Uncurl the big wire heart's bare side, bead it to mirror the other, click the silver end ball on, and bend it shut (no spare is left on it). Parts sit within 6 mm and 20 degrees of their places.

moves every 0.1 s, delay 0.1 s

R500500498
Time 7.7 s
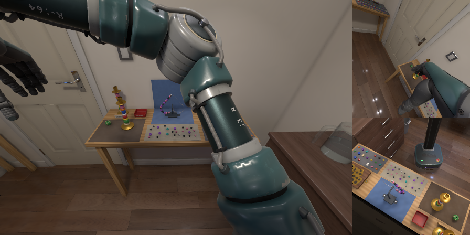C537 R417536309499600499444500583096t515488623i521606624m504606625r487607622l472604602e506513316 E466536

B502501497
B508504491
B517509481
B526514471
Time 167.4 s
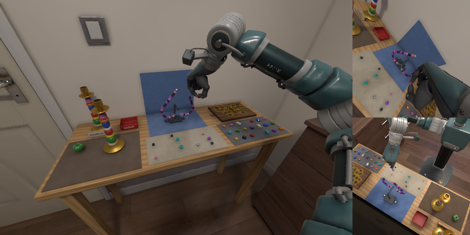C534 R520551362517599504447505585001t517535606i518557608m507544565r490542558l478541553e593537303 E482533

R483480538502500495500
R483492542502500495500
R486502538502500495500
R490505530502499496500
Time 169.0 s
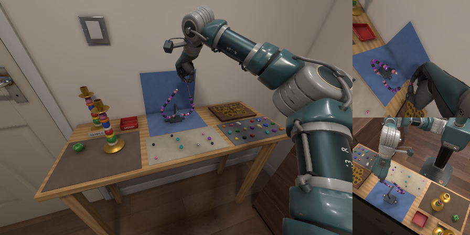C534 R512547385527596507448508585001t517535606i518557608m507544565r490542558l478541553e571529313 E482533

R502506499
R501504499
R501504499
R501505499
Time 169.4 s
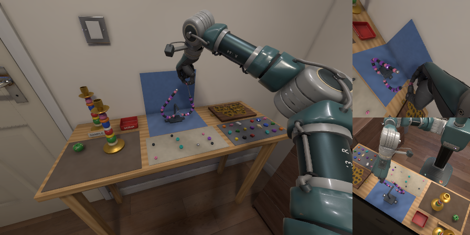C534 R513549385527596507448508585001t517535606i518557608m507544565r490542558l478541553e572530313 E482533

hold
hold
hold
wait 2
R500501499t500502500i500498499
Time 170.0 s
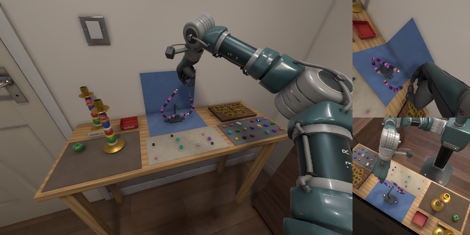C534 R513551385527596507448508585001t517535606i518557608m507544565r490542558l478541553e573531313 E482533

R500502499t501500500i500499500
R500502499t500499500i500501500
Rt500498500i500502500
R499498498t500498499i500503499
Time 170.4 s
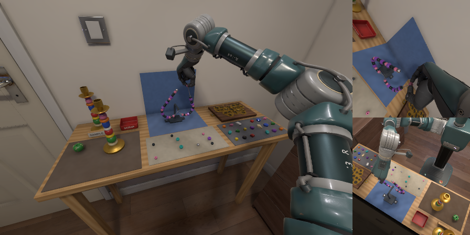C534 R514551386526596507448508585003t518534607i518558608m507544565r490542558l478541553e573532313 E482533

R498493498t500497500i500503500
R495486497t500493501i499508500m500499504r500500502l500499502
R494482496m500500506l500499504
R499486488t500497500m500500506r500499506
